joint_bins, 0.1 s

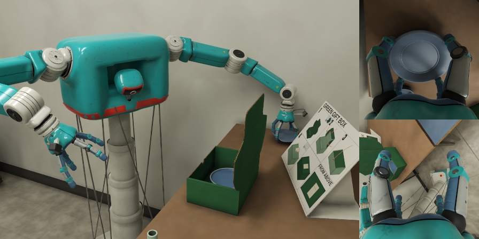R joints 42 88 -44 103 -63 55 -5, 466 -368 1103, 30 53 -80, -85 -23 -47, 126, tips 0 -73 123, 72 0 123, 0 72 123, -72 0 123. L joints 47 69 -74 44 -74 62 -18, 434 655 879, 1 0 -100, 100 5 1, 107, tips 0 66 124, 60 0 123, 0 -55 124, -62 0 123. Torso joints 565. Base. Camera 1220 -687 1524, -71 61 -36, 65 76 0

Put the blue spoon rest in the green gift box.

128 128 128 128 128 128 128 255 128 128 128 128 128 128 128 128 128 128 128 128 129 138 127 145 126 128 141 186 128 128 128 128 128 128 128 128 128 128 128 128 128 128 128 128
